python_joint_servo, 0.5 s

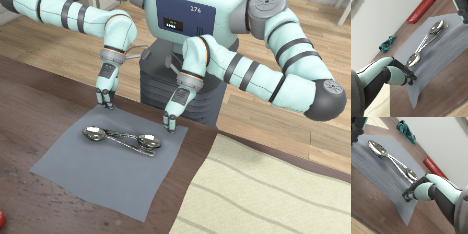R joints 95 56 -77 138 82 -112 141, 458 -83 25, 3 3 -100, 100 1 3, 0, tips 12 41 104, 18 41 105, 4 37 105. L joints 82 55 -64 138 84 -121 136, 460 95 24, 4 -3 -100, -100 1 -4, 0, tips 11 -45 102, 19 -40 105, 3 -37 104. Torso joints 121. Base. Camera 905 238 519, -69 -21 -70, -37 92 9
right.servo_j([1.658, 0.983, -1.348, 2.405, 1.434, -1.947, 2.452])
right.gripper.move(0.000)
right.move_thumb(0.012, 0.041, 0.104)
right.move_index(0.018, 0.041, 0.105)
right.move_middle(0.004, 0.037, 0.105)
left.servo_j([1.430, 0.966, -1.117, 2.416, 1.458, -2.109, 2.381])
left.gripper.move(0.000)
left.move_thumb(0.011, -0.045, 0.102)
left.move_index(0.019, -0.040, 0.105)
left.move_middle(0.003, -0.037, 0.104)
torso.move(0.121)
base.move(0.000, 0.000, 0.000)

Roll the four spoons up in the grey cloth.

right.servo_j([1.679, 0.992, -1.337, 2.407, 1.465, -1.949, 2.449])
right.move_thumb(0.012, 0.037, 0.103)
right.move_index(0.018, 0.042, 0.106)
right.move_middle(0.003, 0.042, 0.106)
left.servo_j([1.454, 0.973, -1.106, 2.414, 1.493, -2.112, 2.382])
left.move_thumb(0.011, -0.038, 0.103)
left.move_index(0.019, -0.042, 0.105)
left.move_middle(0.004, -0.041, 0.105)
